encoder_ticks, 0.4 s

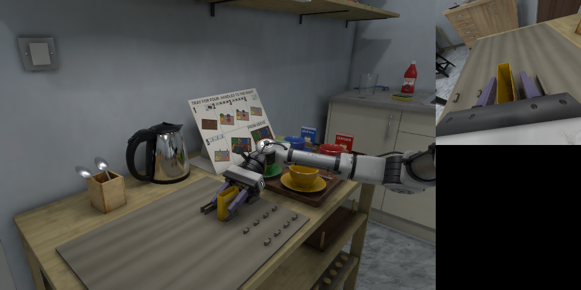R joints 49 54 -86 91 -63 74 -79, 689 196 54, -30 86 -42, 94 33 1, 48. Torso joints 675. Base. Camera 114 521 461, 83 -45 -34, -48 -88 -1
2611,2663,1067,3080,1331,2885,1154,48,675,0,0,2048

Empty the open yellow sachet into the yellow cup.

2611,2663,1067,3080,1331,2885,1154,40,675,0,0,2048
